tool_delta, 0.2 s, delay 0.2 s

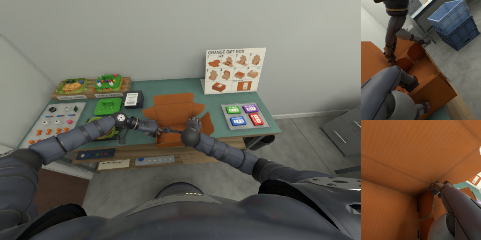R 48 607 325, 1 100 7, 23 -7 97, 96, tips 15 -35 108, 21 128 109, 5 128 110, -12 128 106, -30 122 87. L -134 622 313, 24 97 4, -97 24 -5, 4, tips 16 -38 124, 22 -57 125, 5 -56 125, -11 -44 57, -22 -42 51. Base. Head -6 56. Camera 670, 0 83 56, 100 0 0

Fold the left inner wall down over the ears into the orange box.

R499498509505500500500t500501500m501492505r500500500l500501499 L499502502521500498497t504471486i499515493m500513492r501501500l500500500 B500500500
